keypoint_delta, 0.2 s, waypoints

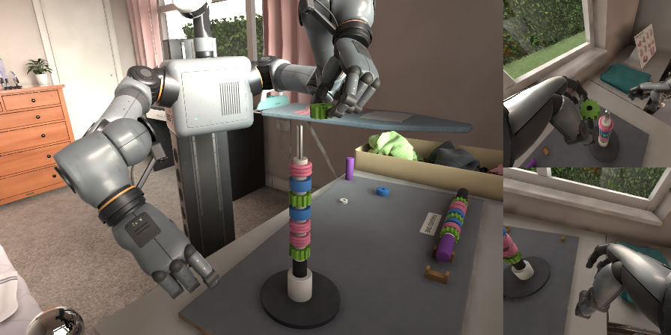R -101 317 405, 28 91 32, 60 9 -80, 30, tips 17 14 108, 27 78 109, 6 44 74, -13 40 67. L 117 109 533, -46 88 -7, -32 -9 94, 19, tips 17 -22 108, 26 -70 109, 6 -45 63, -14 -43 56. Base. Camera 489, -2 34 94, 100 5 0

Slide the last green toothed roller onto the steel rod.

R500500500t500499500i500500500m500501500r500500500 L496500499504502486495499515t501494498i500508497m500500500r500500500 B500500500
